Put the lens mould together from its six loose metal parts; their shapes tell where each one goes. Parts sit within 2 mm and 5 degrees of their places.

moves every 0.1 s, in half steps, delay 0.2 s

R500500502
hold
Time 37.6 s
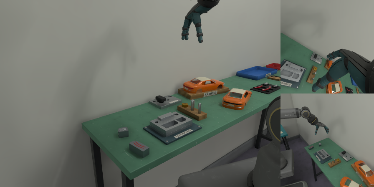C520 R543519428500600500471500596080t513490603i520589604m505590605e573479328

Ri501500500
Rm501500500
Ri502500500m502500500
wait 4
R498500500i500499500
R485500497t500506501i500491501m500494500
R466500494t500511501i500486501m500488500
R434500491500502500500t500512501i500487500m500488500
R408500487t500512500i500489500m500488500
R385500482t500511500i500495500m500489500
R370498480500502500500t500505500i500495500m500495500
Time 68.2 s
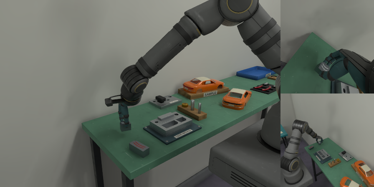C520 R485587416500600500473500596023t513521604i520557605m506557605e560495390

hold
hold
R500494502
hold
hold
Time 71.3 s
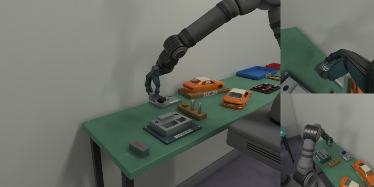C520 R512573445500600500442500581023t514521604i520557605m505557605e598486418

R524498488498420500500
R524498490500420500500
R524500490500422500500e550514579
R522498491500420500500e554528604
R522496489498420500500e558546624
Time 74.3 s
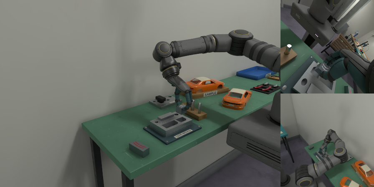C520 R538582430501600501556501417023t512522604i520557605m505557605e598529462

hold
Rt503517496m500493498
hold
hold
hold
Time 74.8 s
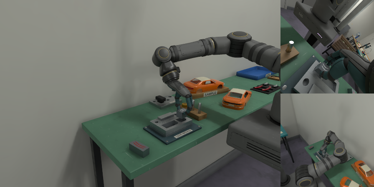C520 R539585430501600501558500419023t512521604i520557605m505557605e597530462

R498504500499502502500
R498508499
R498512499497504503500
R498510500
R500510500
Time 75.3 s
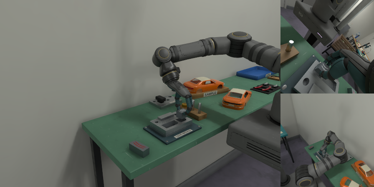C520 R538586430501600501557500418023t513521605i520557605m505557605e597530462

R500508502500500500500
R502510500
R500508500
R500510500
R500512502
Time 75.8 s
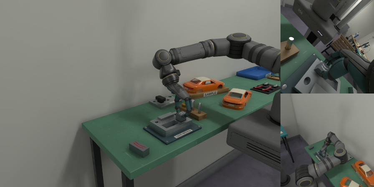C520 R538588430500600500557500418023t513521605i520557605m505557605e597532462

hold
hold
hold
hold
hold
hold
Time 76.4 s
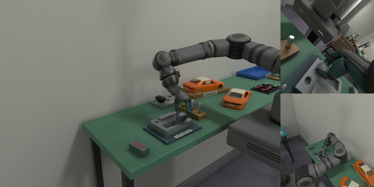C520 R538589430500600500557500418023t513521605i519557605m505557605e597532462

hold
Rt501509498i500495499m500497499
R500500502t499500500i500499500m500499500
Rt500499500i500501500m500501500
R500496502t500499500i500501500m500502500
R500486502t500498500i500502500m500502500
R502476500499500502500t500505499i500498500m500499500
R502476500t501511498i500494499m500495499e502498501
R502482500t502517496i499491498m500492498
R500490500
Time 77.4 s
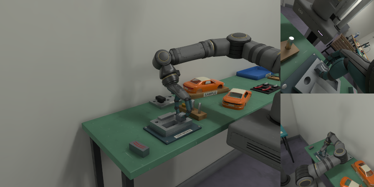C520 R538588430500600500557500418025t512521605i520558606m505559605e597531462

Rt501510497i499495499m500495499
Rt499492503i501502502m500501502
Rt498494504i501500502m500499502
Rt499495503i501498501m500498501
Rt500501500i500498500m500498500
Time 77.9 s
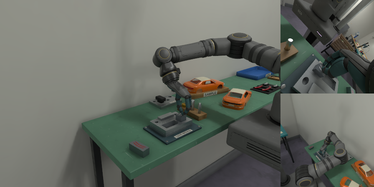C520 R538586429499600499557500418007t514532603i519552605m505552605e598531463

R502504501t500501500i500498500m500499500
Rm500498500
hold
hold
R500508500
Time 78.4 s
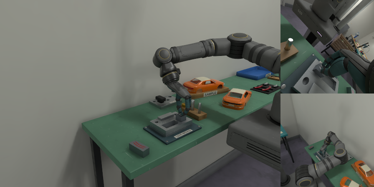C520 R538586429499600499557500418006t513530605i520549606m505549605e598532463

R500518500
R500524500
R500528500i500500499
R500528500t499499500
R498530500
R498532500m500502501
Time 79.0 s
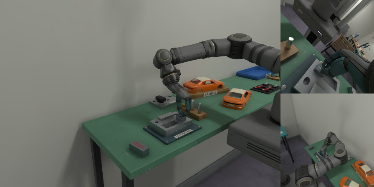C520 R538588429499600500557500418005t513530605i520548605m505548605e597532463

R498532500i501502501
R500530502
Rm501502501
Rt498499500
Rt498498501i500502502m500501502
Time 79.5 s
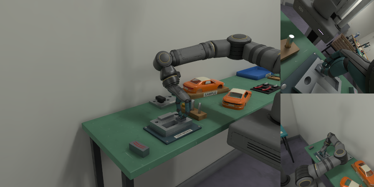C520 R538590429499600500557501418004t513531604i520548604m505548605e597533463

hold
Rt498498501i500503502
hold
Ri501505501m501503501
Ri501506501
Rt499498501m501504501
R500518500t499494501i501509501m500507501
R502504500t499493501i501510501m500507501
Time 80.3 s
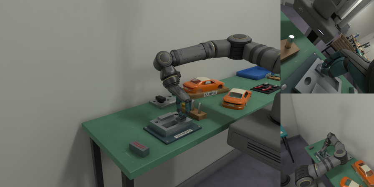C520 R538590429499600500557501418004t513531604i520547605m506548605e597533463

R502486500t499489501i501513501m500510501
R502466500t499482501i501518501m500515501
R489446490500510500500t500476500i500515500m499520500
R474430475500526500500t501487499i499508499m500511499
R452436456500546500500t501496499i499502499m500503499e489476488
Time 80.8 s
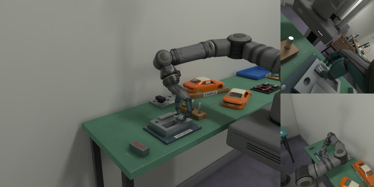C520 R538588429499600500557500418025t512522605i521561606m506559606e598532463

R437450441498562500500i500499500m500498500e485482487
R428470433498572500500t500502500e485484487
R424484430498578500500e482484486
R421492428498580500500e482480484
R419498427498580500500e481480482
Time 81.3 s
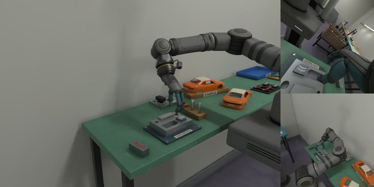C520 R528577420499600500526500403045t513511604i520568605m505568605e596527461

R419500427498580500500
R421502426498580500500
R421506428498580500500
R421512428498580500500
R424528432498576500500
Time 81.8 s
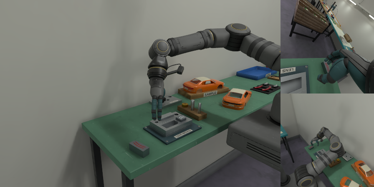C520 R514577407500600500477500403044t513511604i520568605m505568605e591522456

R429548437500568500500
R445562451500554502500
R466566469500534502500
R485554487
R497534497
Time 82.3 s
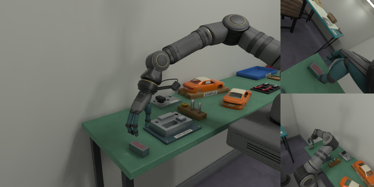C520 R498584393501600499432500427044t513511604i520568605m505568605e583515446

R500516500
hold
hold
hold
hold
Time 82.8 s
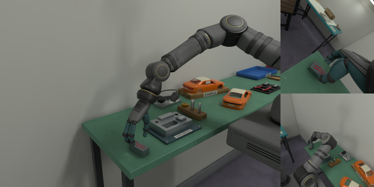C520 R497590392500600499429500430044t513511604i520568605m505568605e580515443

hold
hold
hold
R501498504
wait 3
R502500501
hold
hold
R502508500500502500500t500501500i500498500m500498500
R502518500t500505500
R502530500t500502500i500498500m500498500
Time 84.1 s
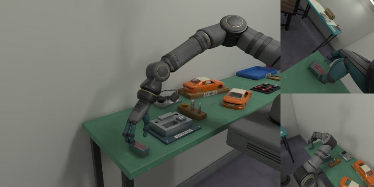C520 R497590392500600500429500430044t513511604i520568605m505568605e580516443

R502536500t500502500i500498500m500498500
R502532501t501508499i499495499m500495499
R502522500t500501500i500499500m500499500
R502512501t500507499i500497499m500496499
Rt499498501i500500501m500500501
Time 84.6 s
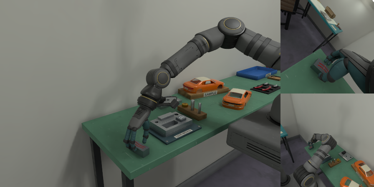C520 R497596392500600500428500430033t513517604i520563605m505563605e579517443

hold
Rt500500501i500499500m500498500
R500498500t500505500i500494500m500494500
hold
Rt500505500i500495500m500495500
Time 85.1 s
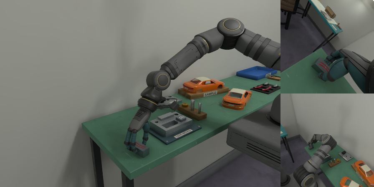C520 R497597392500600500428500430031t513518605i520562605m505561605e579518443

Rt500500499i500494500m500499500
Rt501506498i500497499m500497498
Rt501513497i499495499m500494498
Rt502519495i499493497m500492497
Ri499493498m500493498
R500490502i499492498
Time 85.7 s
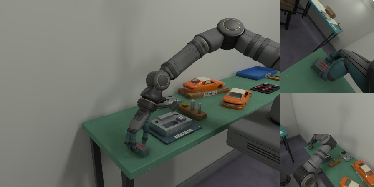C520 R497597392500600500428500430024t513520604i520556606m505557605e579518443

R502482501m499492497
R500466502
R502456501
R502462501
R502472500
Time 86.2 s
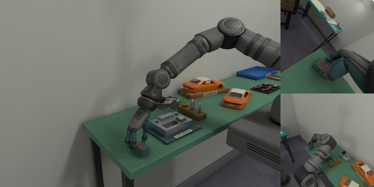C520 R497596392500600500428500430023t513521604i520557605m505557605e579517443

hold
hold
hold
hold
R503480503500502502500e507496504
